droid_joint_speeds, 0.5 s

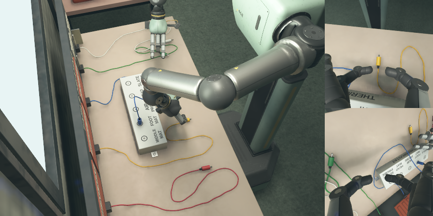R joints 110 72 -124 132 -49 0 76, 413 -217 153, 15 40 -90, 30 85 43, 25, tips 0 -23 129, 23 102 130, 0 20 130, -23 101 130. L joints 94 18 -121 88 -69 37 67, 414 93 90, -54 -8 -84, -2 100 -8, 25, tips 0 22 129, 23 -103 129, 0 -21 131, -23 -103 129. Torso joints 791. Base. Camera 730 797 1225, -18 -54 -82, -95 32 -1

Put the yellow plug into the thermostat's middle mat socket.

[-0.17, 0.03, 0.05, -0.52, -0.38, 0.68, -0.01, 0.80, 0.000, 0.000, 0.000, 0.000, 0.000, 0.000, 0.000, 0.000, 0.000, 0.000, 0.000, 0.000, -0.03, -0.03, -0.01, -0.04, 0.02, -0.01, 0.00, 0.81, 0.000, 0.000, 0.000, 0.000, 0.000, 0.000, 0.000, 0.000, 0.000, 0.000, 0.000, 0.000, -0.001, 0.000, 0.000, 0.000]
